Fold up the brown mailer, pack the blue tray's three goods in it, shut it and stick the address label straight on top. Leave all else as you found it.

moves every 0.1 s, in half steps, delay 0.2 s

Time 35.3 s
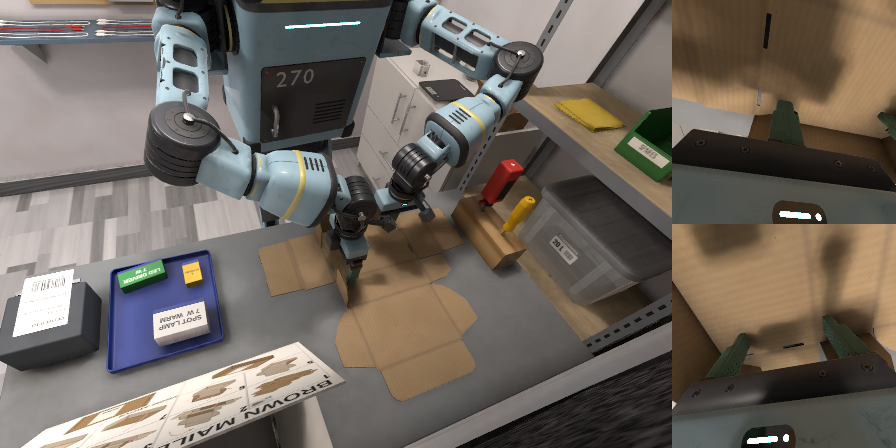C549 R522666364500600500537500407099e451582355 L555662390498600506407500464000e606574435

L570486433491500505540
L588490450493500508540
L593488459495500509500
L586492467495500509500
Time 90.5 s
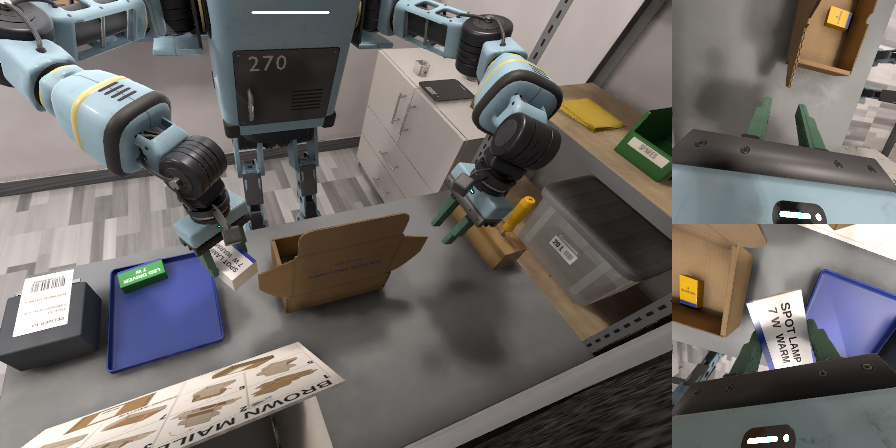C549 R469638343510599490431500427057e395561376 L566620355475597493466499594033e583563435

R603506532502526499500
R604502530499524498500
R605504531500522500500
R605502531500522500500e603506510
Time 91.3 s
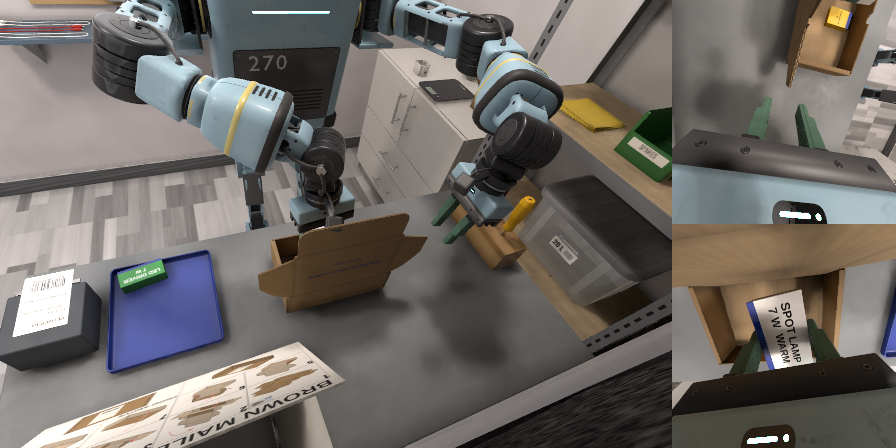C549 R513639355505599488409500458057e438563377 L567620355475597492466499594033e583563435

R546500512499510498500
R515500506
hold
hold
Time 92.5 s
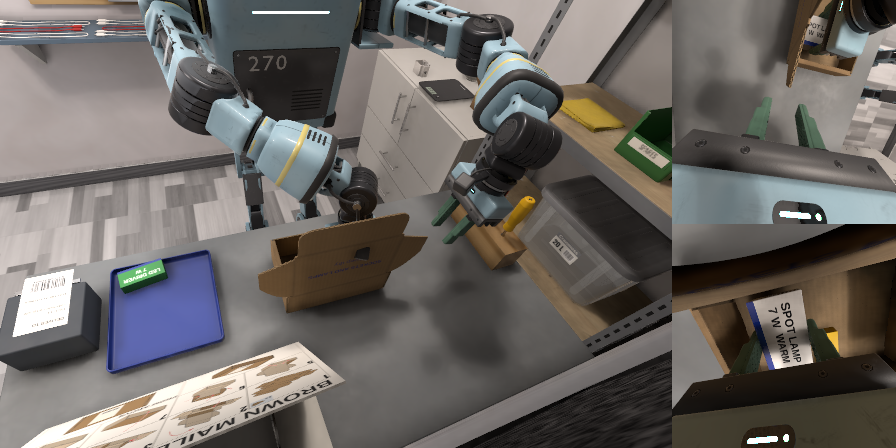C549 R525661356505599487406500466057e453579383 L567620355475597492466499594033e583563436

hold
hold
hold
R500492500
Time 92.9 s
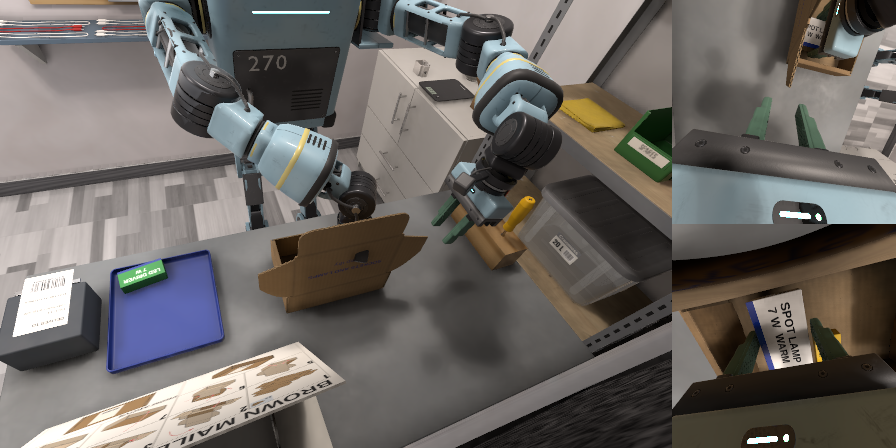C549 R525662356505599487406500466068e453580383 L567620355475597492466499594033e583563436

R500462500
R499428498
R497404500e485438491
R492402499500498500500e480434491
R461426490500490500500
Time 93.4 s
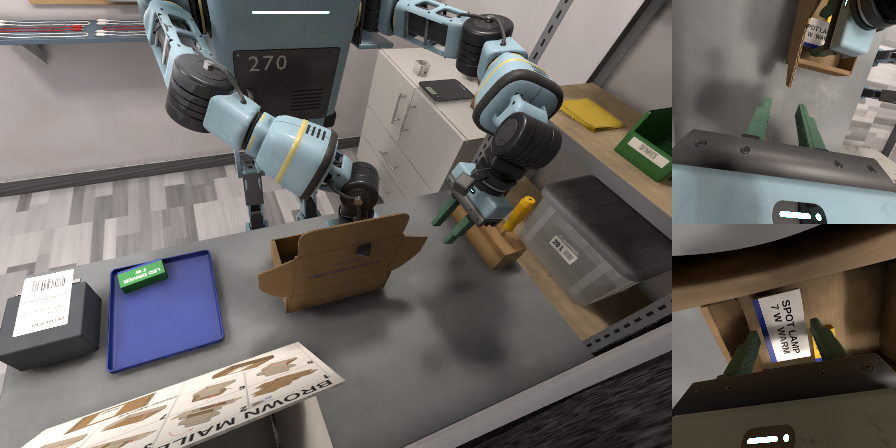C549 R525652356505599487406500466068e451571381 L567620355475597492466499594033e583563436

R425462481501484502500
R403484473500478500500
R396494473500476500500e396482473
R396502473500474500500e398486482
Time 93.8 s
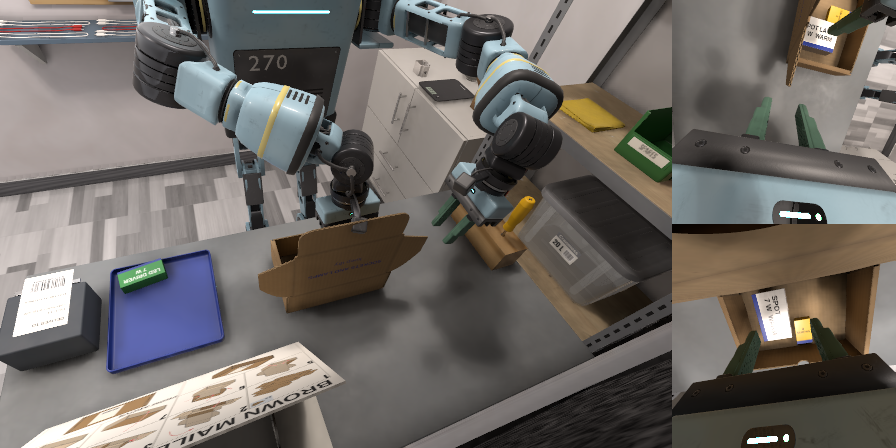C549 R515639354506599487409500458068e435563376 L567620355475597492466499594033e583563436

R397504475500474500500e402492489
R396502473500476500500
R397502475501476502500
R396504473500474503500
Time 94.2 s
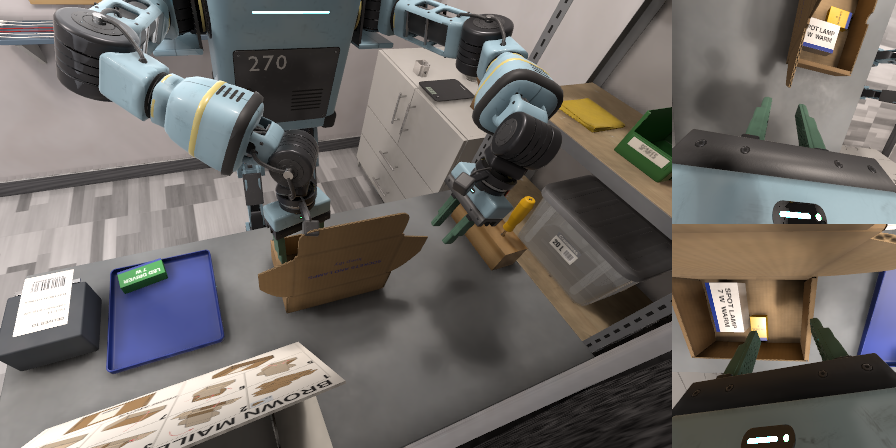C549 R492639348509599488419500441068e413561374 L567620355475597492466499594033e582563436

R397504475498470501496e408502510
R396506479500462500500e406502517
R396510486500456500500e408508523
R399508489498448501500e413510529
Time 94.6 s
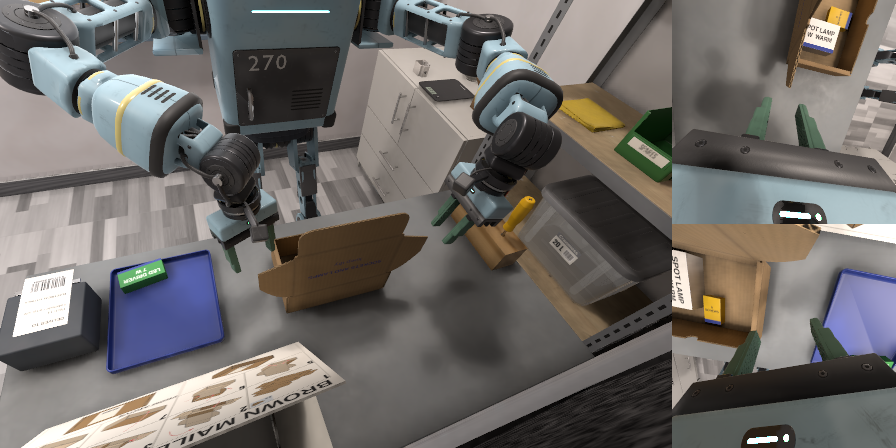C549 R470640343511599490433500426064e393562376 L567620355475597492466499594033e583563435

R402514497498442501500e421514530
R408516500500438500500e430514531
R414518502501438502500
R420514503498438501500
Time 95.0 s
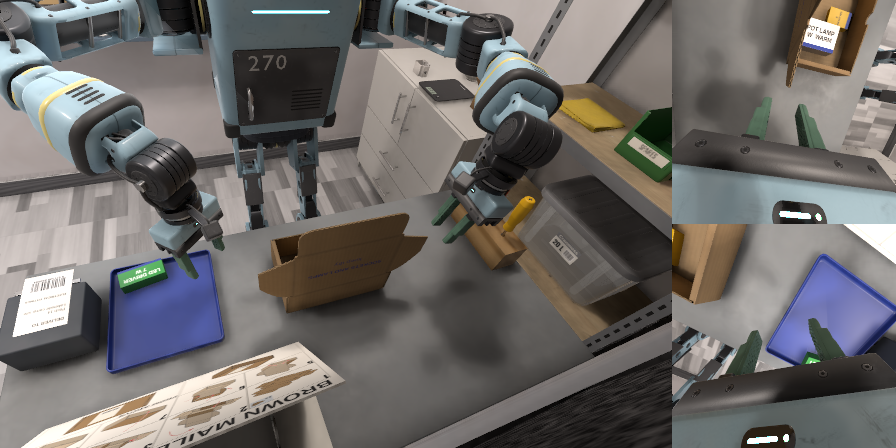C549 R448642342514599495467500406064e375565383 L566620355475597492466499594033e583563435

R421518504498438501500
R418516504498436501500
R421514504498438501500
R424516505501440502500
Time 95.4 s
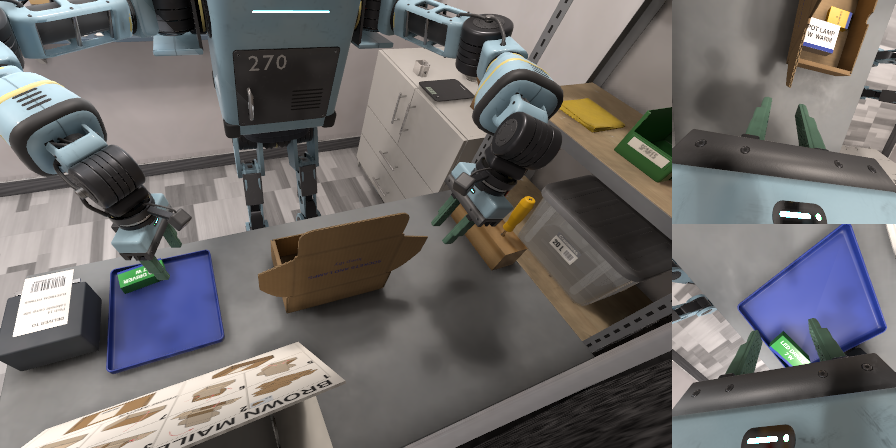C549 R431645343514599501512500401064e365568390 L567620355475597492466499594033e583563436

R433514503500448500500e474502521
R458508503500468500500
R486502501
hold
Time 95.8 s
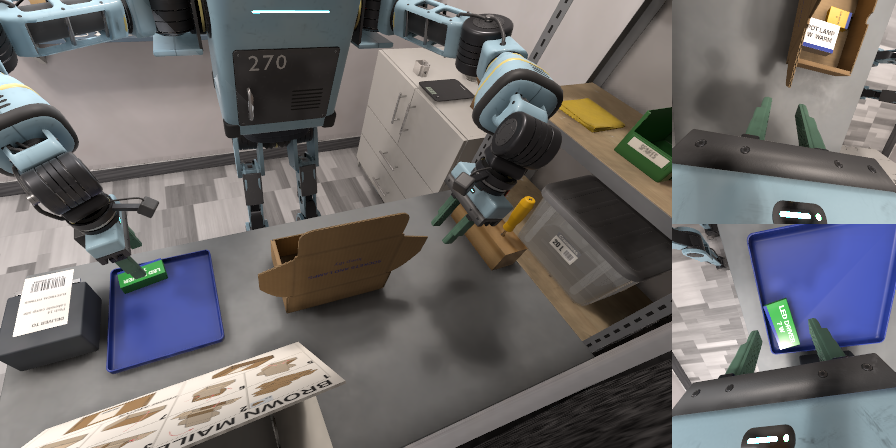C549 R416648344513599507550500413064e359569394 L566620355475597492466499594033e583563436

R502500499498500501500
hold
hold
hold
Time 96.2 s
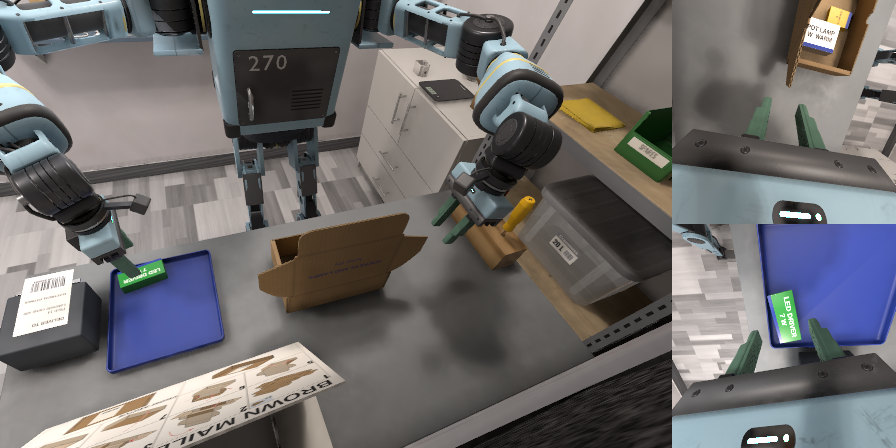C549 R415648345512599507552500415064e359569394 L567620355475597492466499594033e583563436

hold
hold
R501500502
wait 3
R502528499500500500496
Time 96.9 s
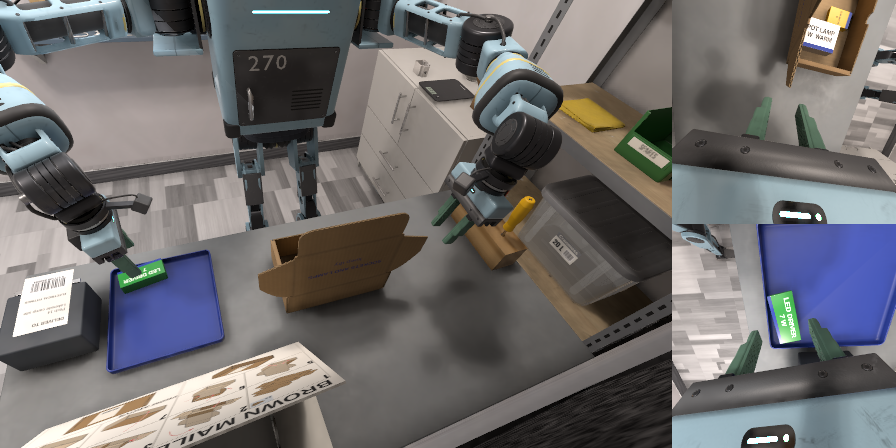C549 R415648345512599507552500415064e359569394 L567620355475597492466499594033e583563436

R503556500
R503564500500500500496
R502554499500500500500
R500532500
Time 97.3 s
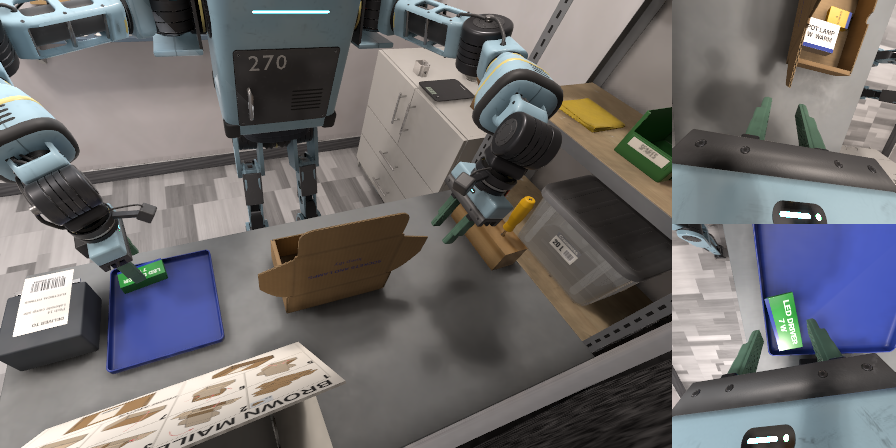C549 R416658345512599507552500415056e361572393 L566620355475597492466499594033e583563436

R500510500500500500496
hold
R500500500500500500496
hold
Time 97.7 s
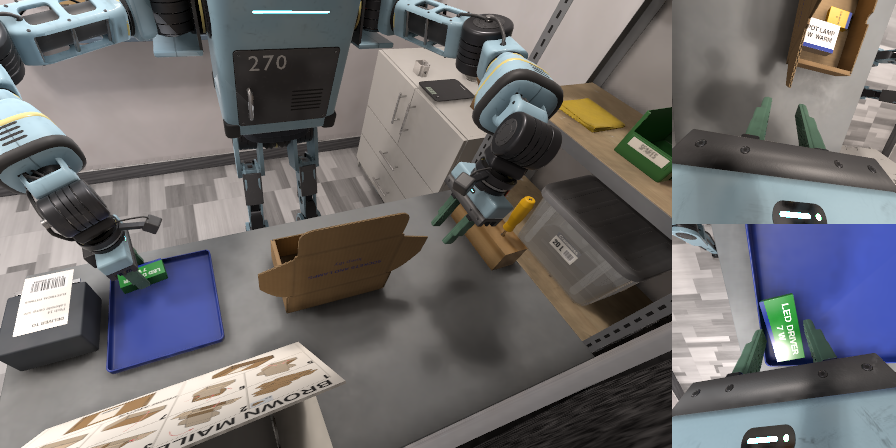C549 R416661345512599507552500415052e362574392 L567620355475597492466499594033e583563436

R500500500500500500496
hold
R500500500500500500496
hold
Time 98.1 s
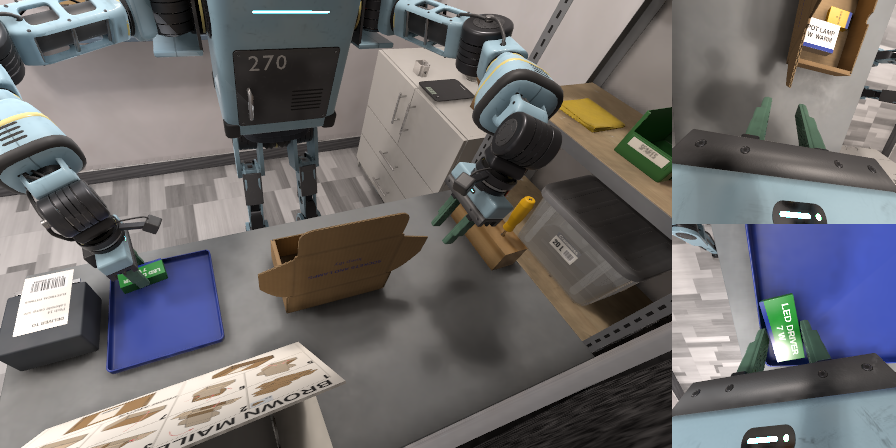C549 R416662345512599507552500415044e362574392 L567620355475597492466499594033e583563436

R500500500500500500496
hold
R500494500500500500496
R500464500500500500505
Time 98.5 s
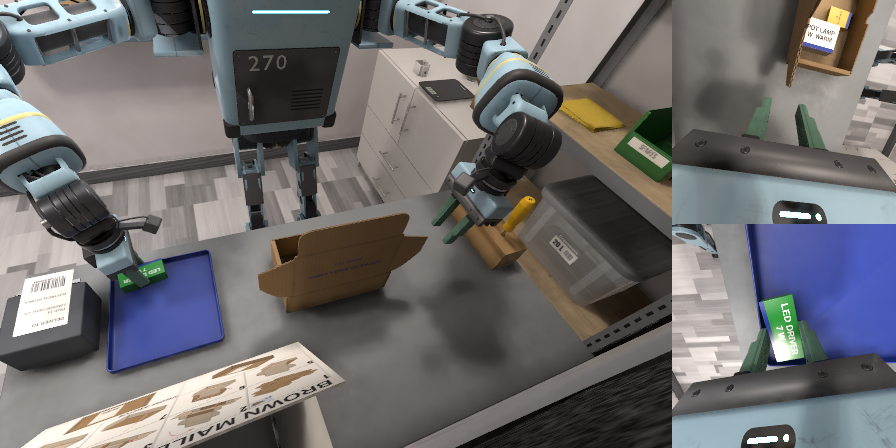C549 R416662345512599507552500415039e362574392 L567620355475597492466499594033e583563436

R502430499500502500500
R507408499500506500500e486466511
R517408502500514500500e494466505
R538428500502530499500
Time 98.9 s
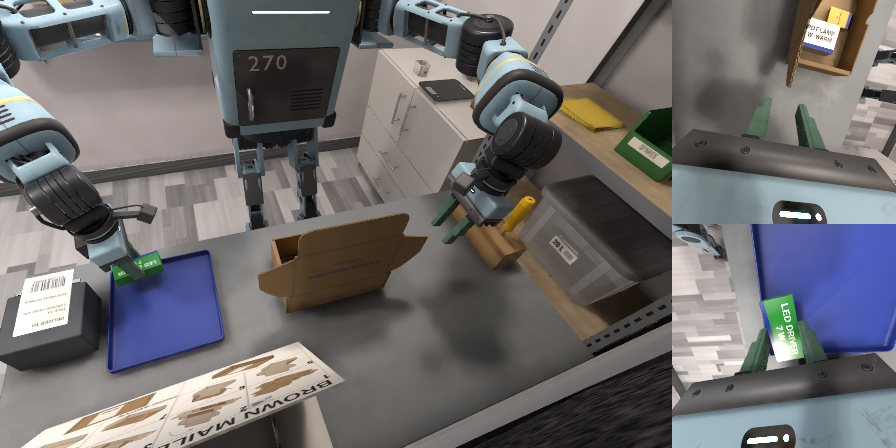C549 R417649344512599506550499414039e359570394 L566620355475597492466499594033e583563436

R559452496502546499500
R573476495501556502500
R579492496500558500500
R579498496502558499500e546488471
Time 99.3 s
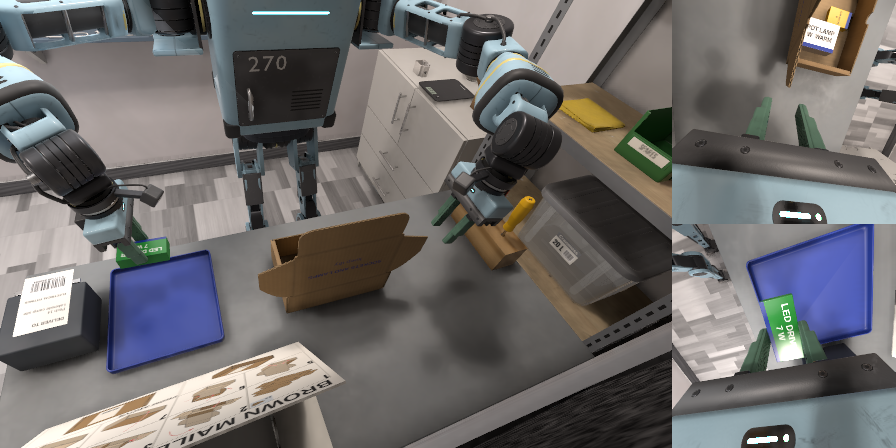C549 R428638344513599503522500402039e363565391 L566620355475597492466499594033e583563436

R576498495502560499500e550486470
R577498497500562500500e553486470
R577502500500560500500e556492470
R584496499500560497500e564488471
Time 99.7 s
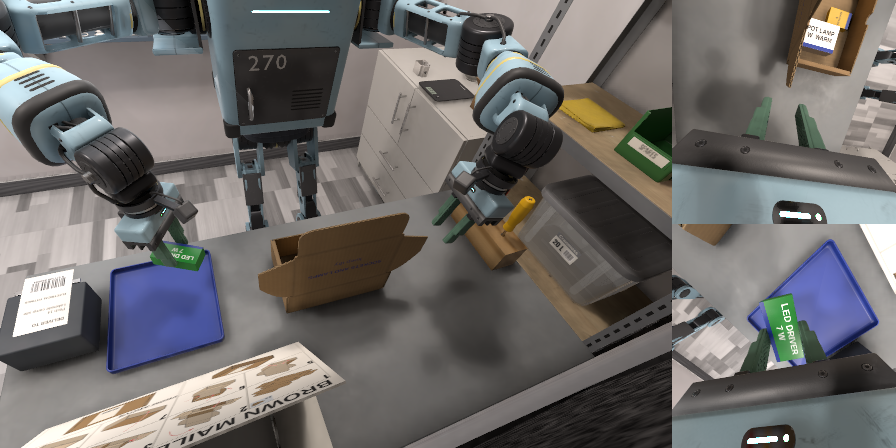C549 R444638343513599497478500402039e374563384 L566620355475597493466499594033e583563435

R589498502502560499500
R596504507500558500500
R601504511500556500500
R601504516502550499500e595494480
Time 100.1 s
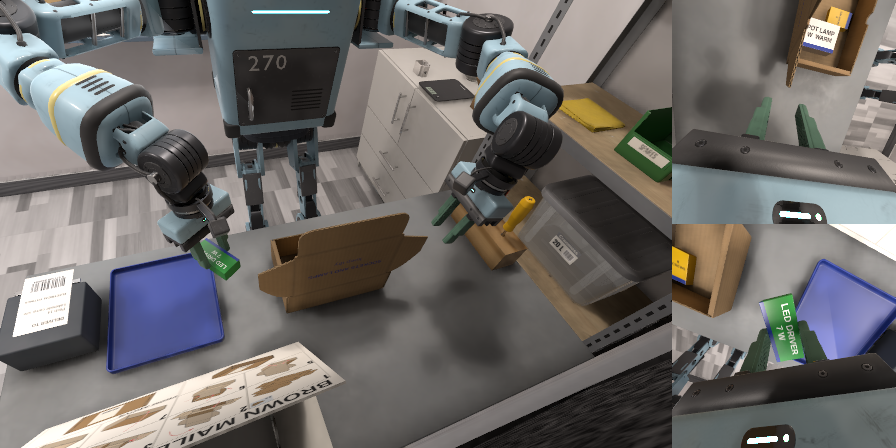C549 R463637343510599491439500421039e390561377 L566620355475597492466499594033e583563435

R602506521502546499500e597494486
R599506521499542498500e598498491
R597508522500540500500e597504496
R589506521500536500500e589506502
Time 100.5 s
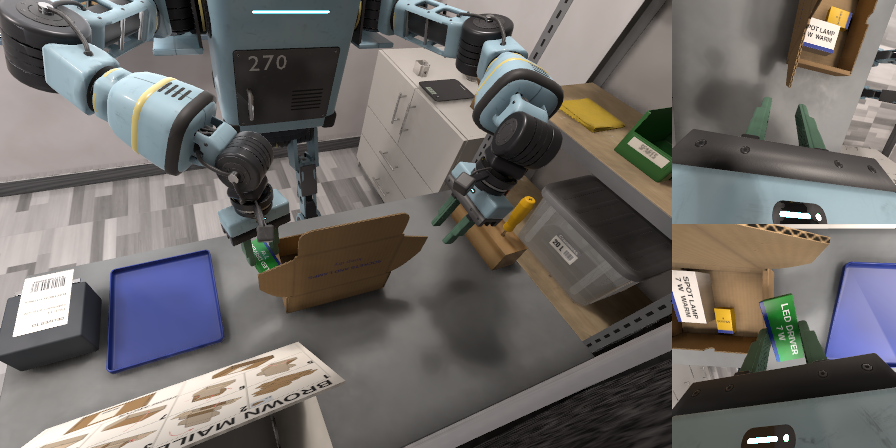C549 R485639346507599488415500447039e411560374 L566620355475597492466499594033e583563435

R576504518500530500500e576506508
R544502510499516498500
R517502505
hold
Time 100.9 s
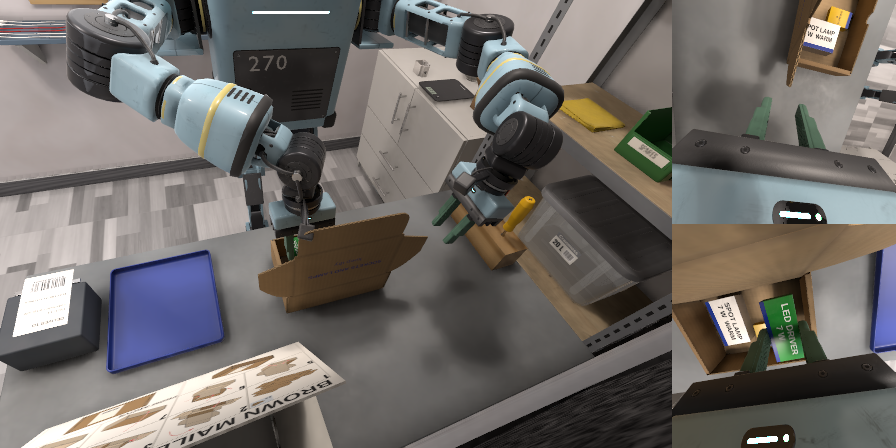C549 R501640350504599487406500466039e427561374 L567620355475597492466499594033e583563436

hold
hold
R500498500500502500500
R501512494
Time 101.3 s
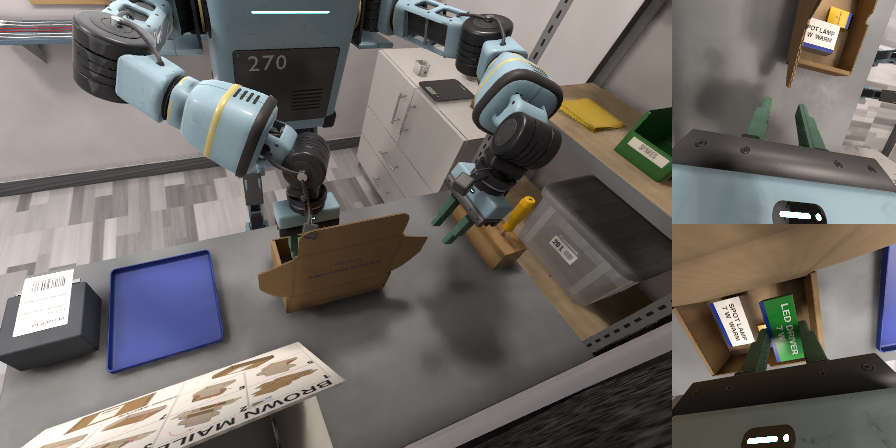C549 R501640350505599486406500465039e427562374 L566620355475597492466499594033e583563436

R504536489
R504560489
R502572493
R500570497
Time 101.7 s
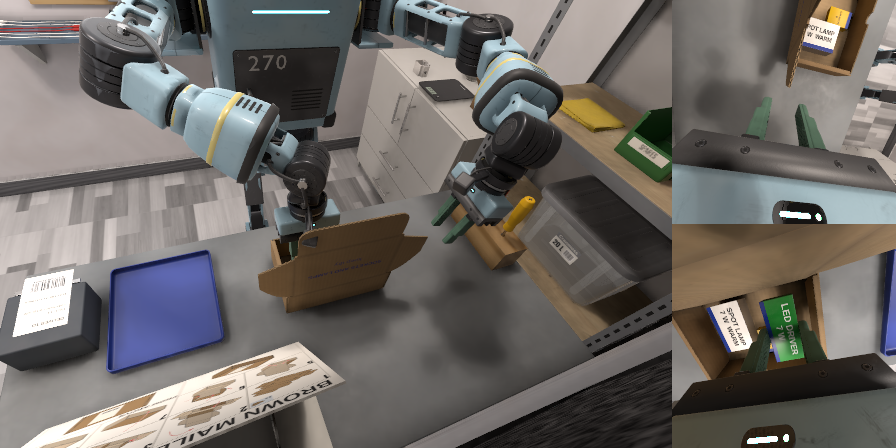C549 R501647348505599487406500466039e429566374 L567620355475597492466499594033e583563436

R500562500e514532502
R500548500e513522503
R501534502
R500520500
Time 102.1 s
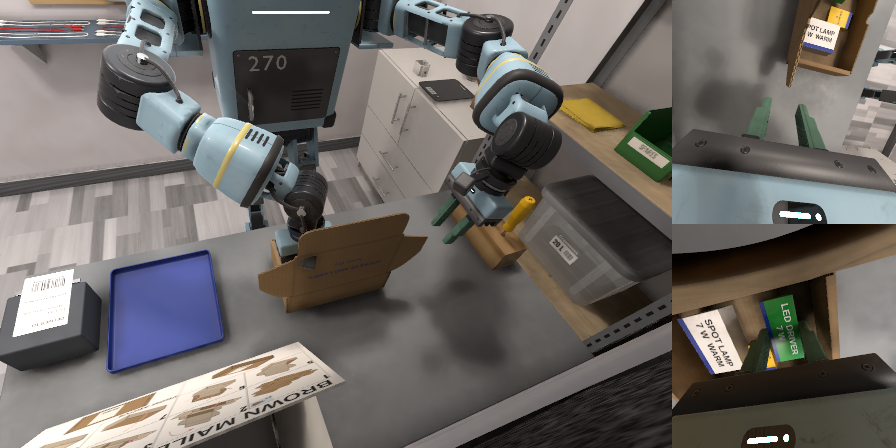C549 R501660348505599487406500466039e431574375 L566620355475597492466499594033e583563436

hold
R498508501500500500511
hold
hold
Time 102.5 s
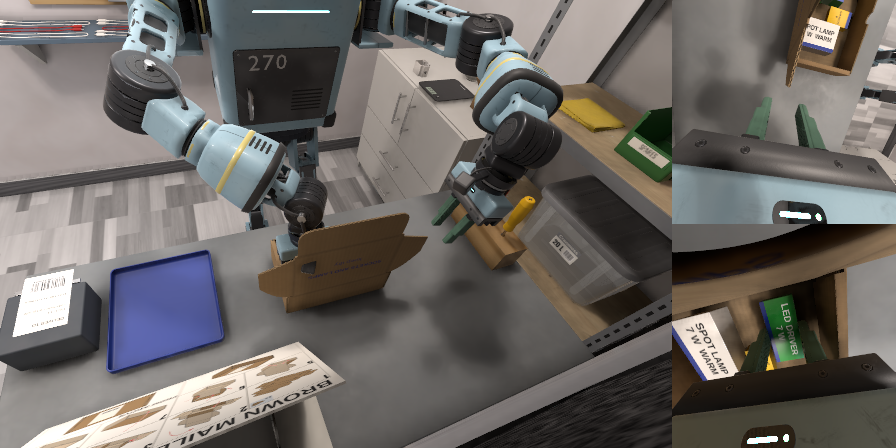C549 R502662348505599486406500466044e432575375 L567620355475597492466499594033e583563436

hold
R500476500
R500440500
R499408498
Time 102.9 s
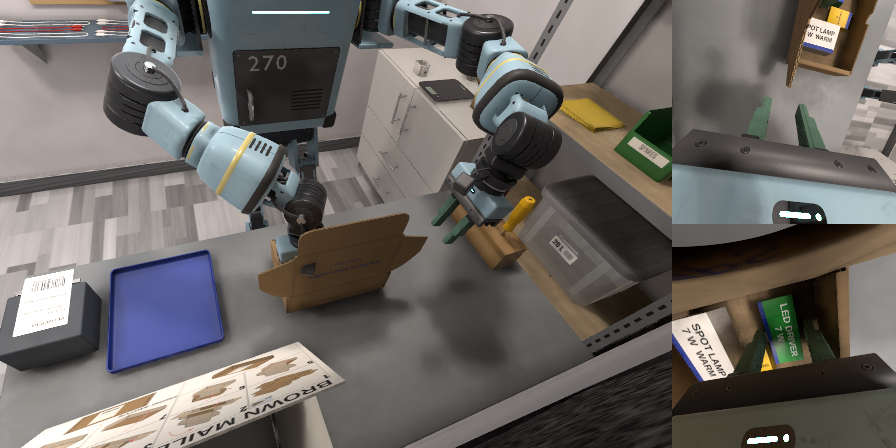C549 R501661348505599486406500466050e431575375 L567620355475597492466499594033e583563435

R497396500502498499500e480438498
R478406498500486497496
R444428491499468493500
R413454485500454487496
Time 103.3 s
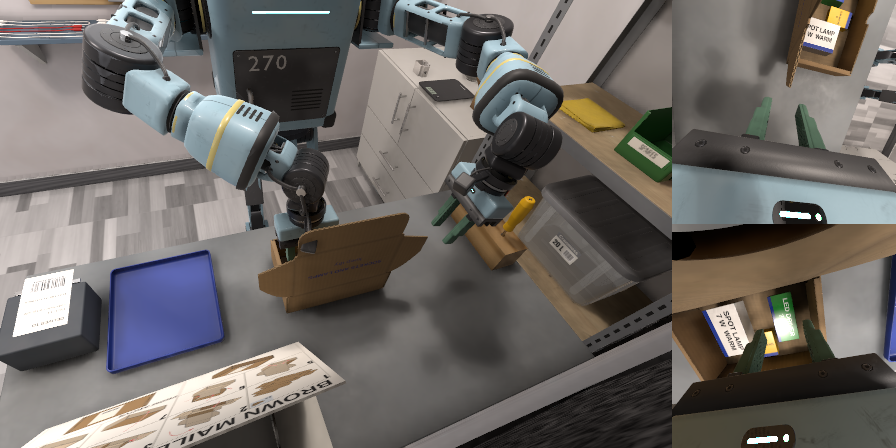C549 R500641348507599486407501462047e425563374 L567620355475597492466499594033e583563436

R401466482499446483500e363494505
R402474484499442483496e370502515
R409476483496442483500e381510521
R427480482495444481495
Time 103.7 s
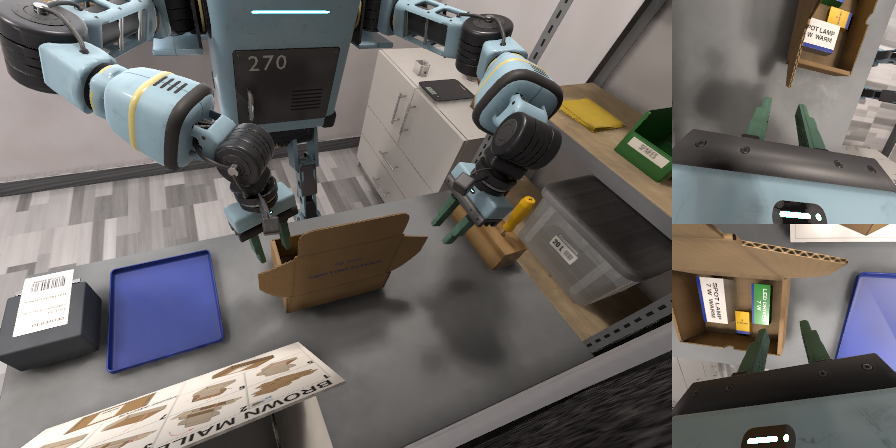C549 R480632345522597491429510431039e398560375 L566620354475597492466499594033e582563436

R451480478494444477500
R473482476493442472500
R486488476493442469500
R494486474492444468500
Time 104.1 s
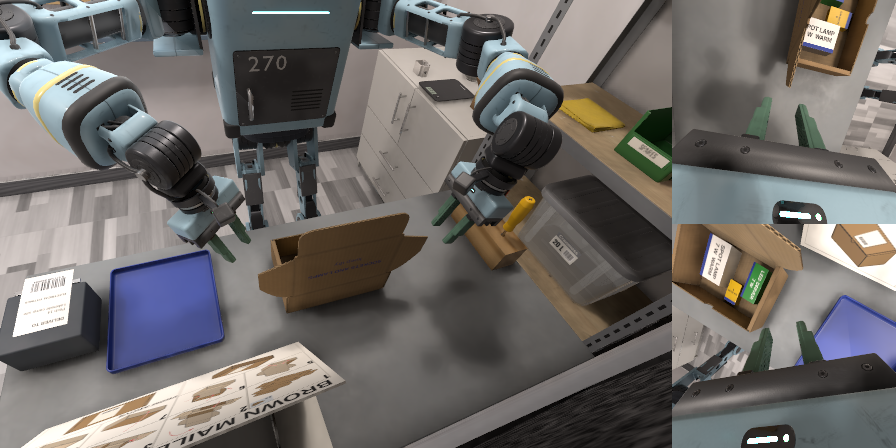C549 R469628341540591500465516408034e381566380 L566620355475597492466499594033e583563436

R499486473491446469500
R505486468491448469500e522528492
R515488462489450470500
R529488453486458473500
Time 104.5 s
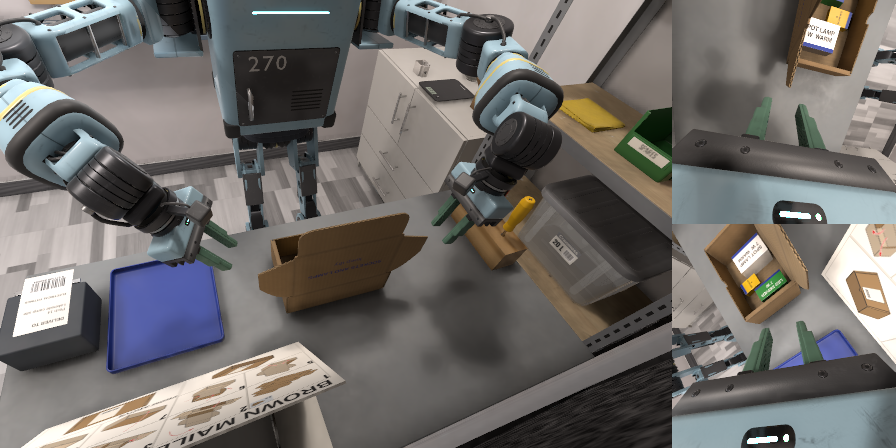C549 R468625335558580516508514401034e381574380 L566620355475597492466499594033e583563436

R543494445486468476500
R541494452489480483500
R522498477494490492500
hold
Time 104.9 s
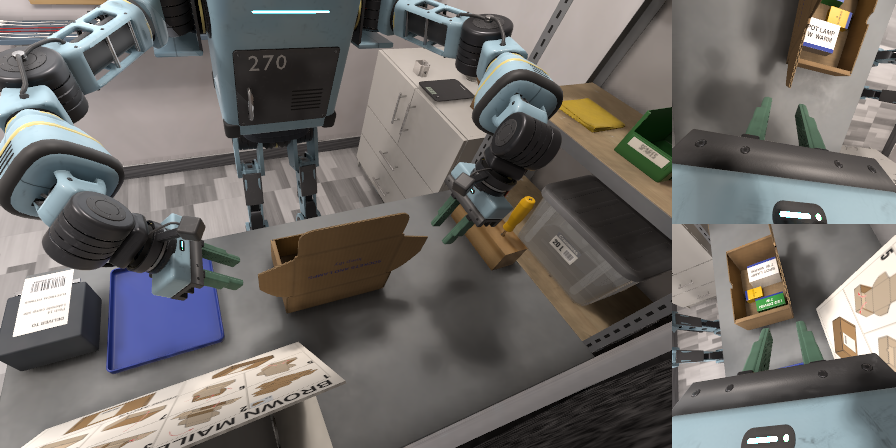C549 R475623324566571524533502406034e397579375 L567620354475597492466499594033e582563436

hold
hold
hold
R522518505 L485508494
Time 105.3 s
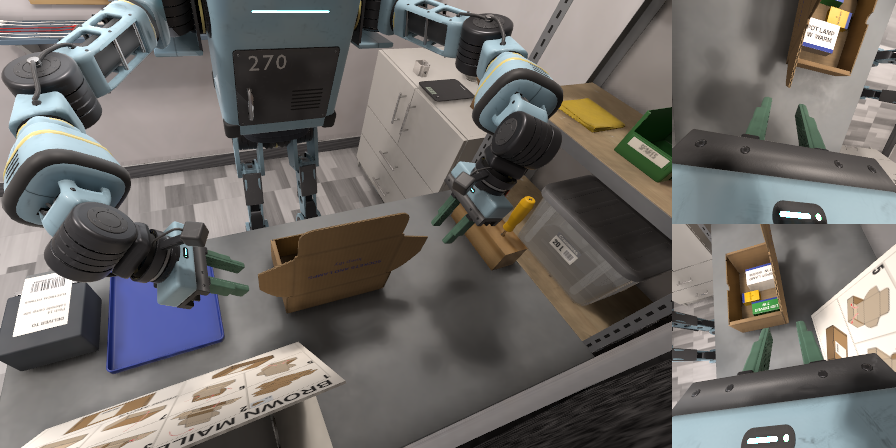C549 R476623324566571524534500406034e398579375 L566620355475597492466499594033e582563436

R540538511501500502500 L468516490
R547548516503498500500e533518496 L459520487
R543542515503498500500 L460518486
R528524509 L459518487
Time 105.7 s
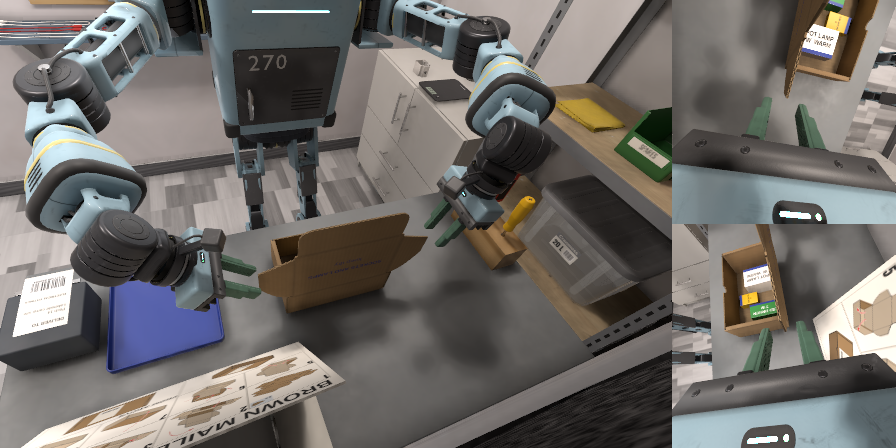C549 R483630326566571526535501406034e402582375 L561623353475597492466499594033e580564434

R508510504500500500466 L463516489501500502466
L477510493
L492504496
hold
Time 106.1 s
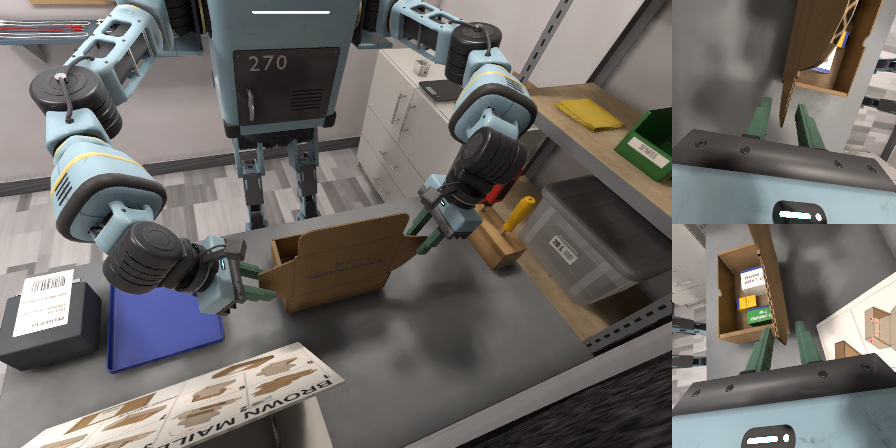C549 R486633327566571526535502406016e405584374 L554626351475597493466498594018e576566431

R503500500
hold
hold
hold
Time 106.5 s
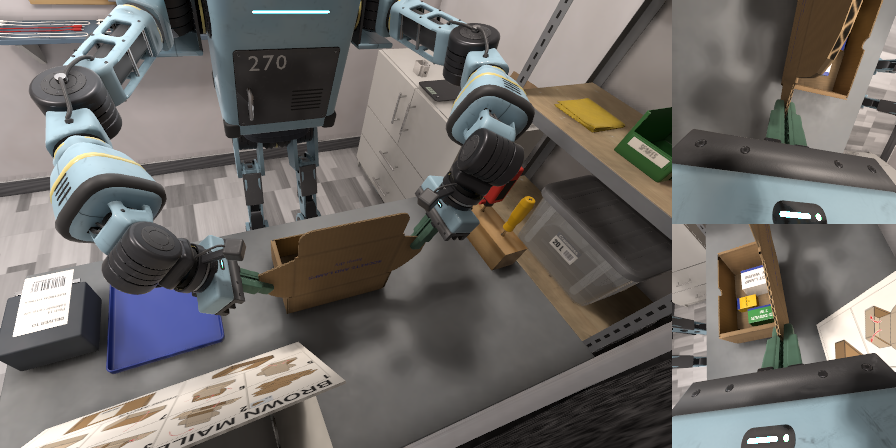C549 R486633327566570526535502406002e405584374 L554626350475597493466498594002e576566431

R500500500500502500500 L500500500500498500500
R498500504498514501500 L498500504500488500500
R498500510498526501500 L498500507502476499500
R497500515498540501500 L493500511502460499500
R497500518498550501500 L491500515502450499500e526474520
R499498521498552501500e434460514 L489500514502448499500
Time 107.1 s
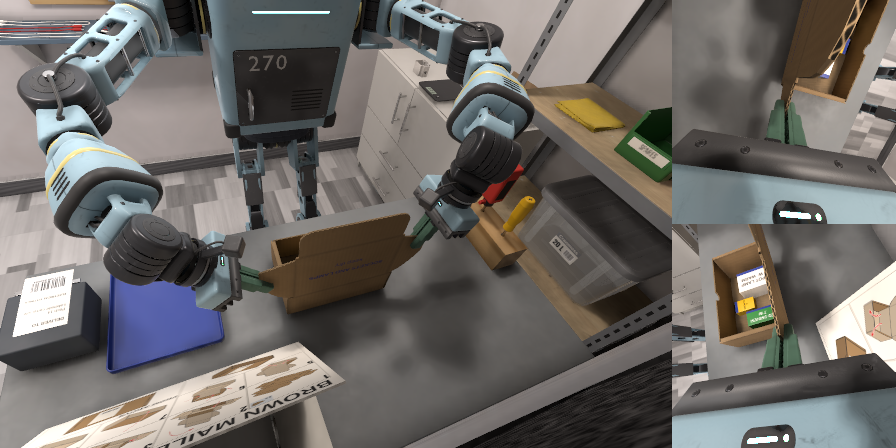C549 R486633328568571517522502403002e395583376 L554626351476597489455499589002e580565433

R501498520501550502500e458446508 L489500512504450499500
R504498517501546502500e477442506 L490500510504452499500
R504498515501538502500 L491500508504460499500
R506500513501534502500 L492500506502464499500
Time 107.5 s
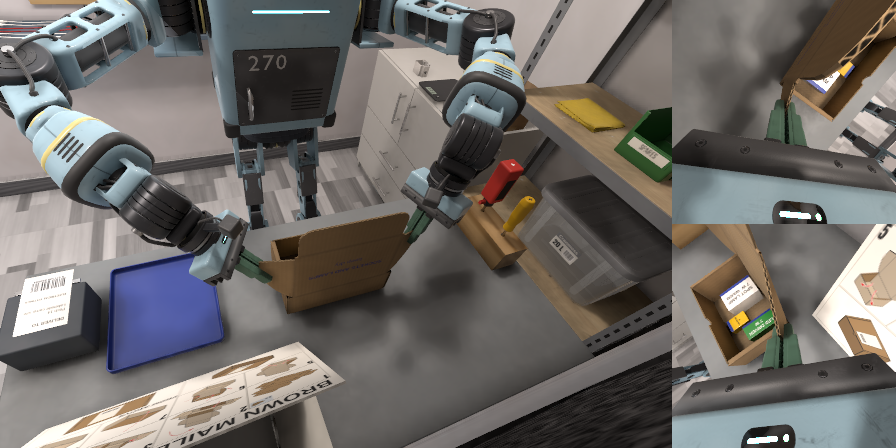C549 R485633332569571490484502401002e384573379 L551626354482597481425499566002e584559437

R506500513500532500500e504470499 L492502506502466499500
R507500515501532502500e502496499 L491502505502468499500
R508502514501534502500e500522497 L491502505504464499500
R510502512501538502500e503542497 L488502504503460500500
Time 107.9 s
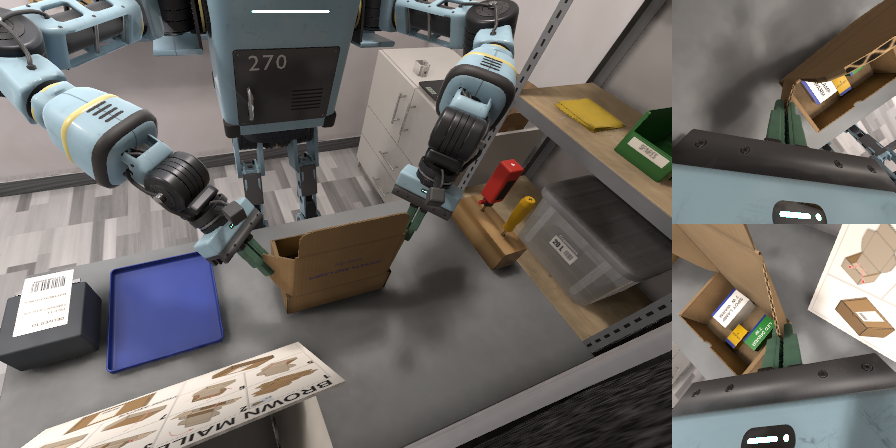C549 R486633335564572473460501409002e384567379 L550626355488597477410499544002e584556438

R511502514501542502500e510554497 L485502504502456499500
R516502513501552502500e532552492 L484502503504450499500
R518502513501560502500 L481502502503440500500
R521504514500562500500 L480504501502438499500
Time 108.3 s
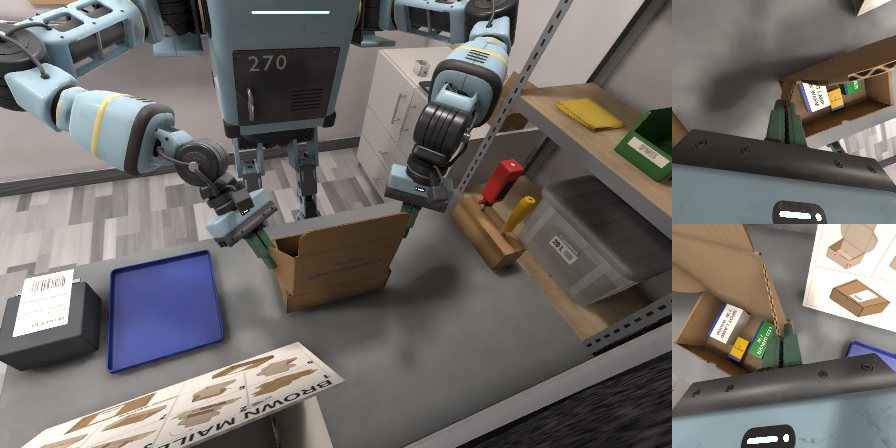C549 R488633338553572455434501425002e386577378 L547625356496597475401500515002e580552436

R518506513497558500500 L480504501499442498500
R516508513495548497500 L483506504493452498500e473478489
R512510511491538495500 L485508507489462496500
R507514512484526493500e540526499 L487512513483474495500
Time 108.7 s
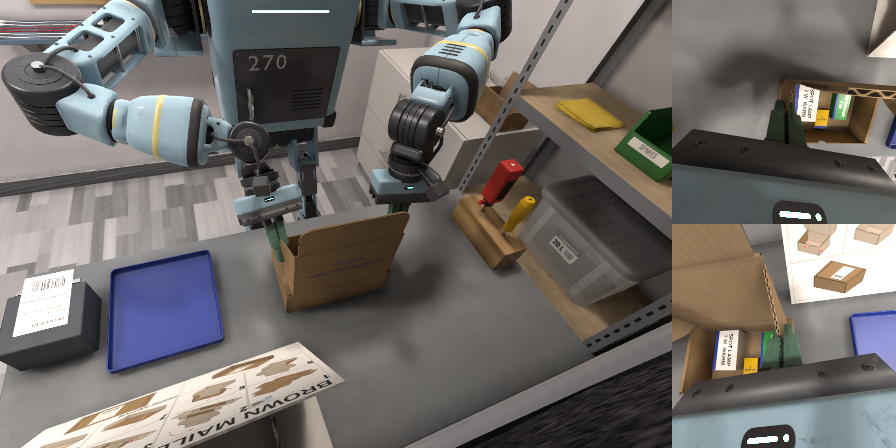C549 R492633341529570434409500460002e401583375 L543625356508596474404500472002e574547434

R500516513480516491500e522526502 L489514519478486492500e503486507
R496520514474506490500e505530506 L492518525474496490500e516498510
R494520512472498491500e496532508 L493520523473502489500e523512510
R490522510471494493500e492532509 L496522524472504487500e523524507
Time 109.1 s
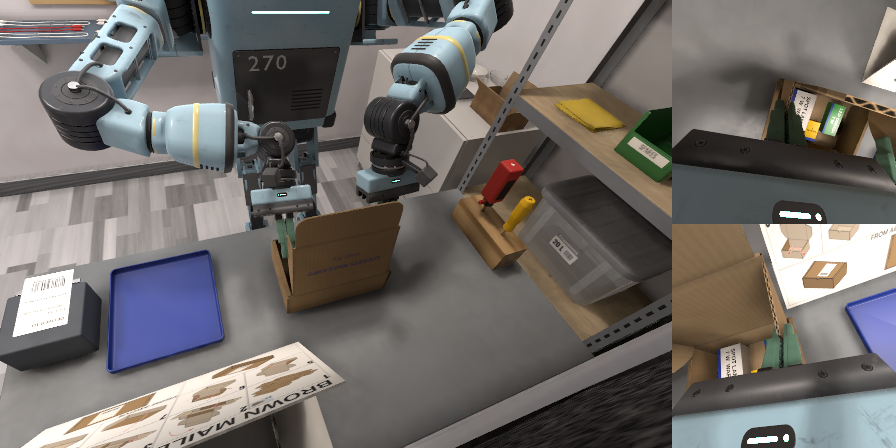C549 R493635344522557420403502475002e406588375 L540627359518590461410499457002e574543435

R489522509471494493500e492532509 L495524522472508487500e520526502
R489524509469492494500e492532509 L496526521473510486500e518534501
R489522506471492495500e493530511 L498526520475510484500e520546499
R491520505475492497500e495524509 L498524517479510486500e517544499
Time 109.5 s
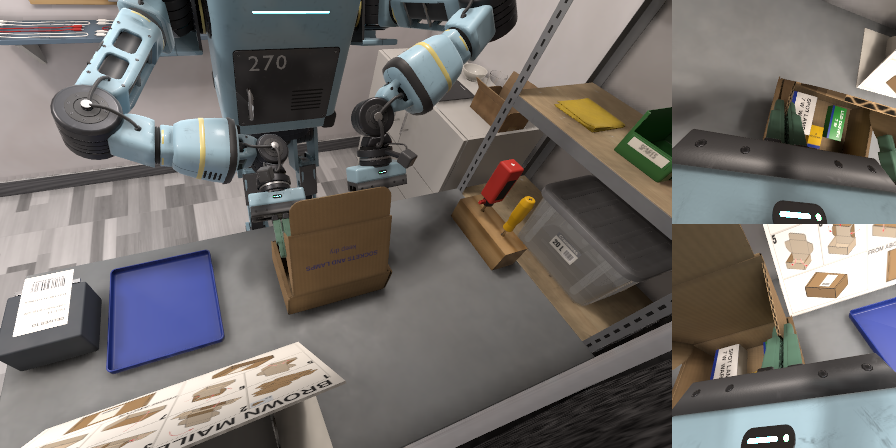C549 R491638347529535411405502469002e404595377 L539631364523577440408499462002e578548436

R493516503482494499500e497516505 L497518513484508490500e516540500
R496510501490496500500 L499512508493506495500
R497504500 L500506503500502500518
hold
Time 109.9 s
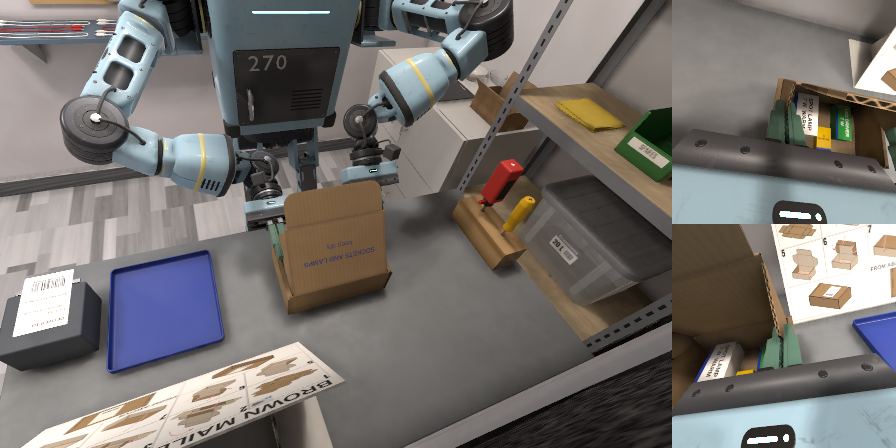C549 R490642348536517408407499463002e403599378 L538635368526564427405502468002e581556435

R499502498501502502500
hold
L500496503
L493478526502502499500
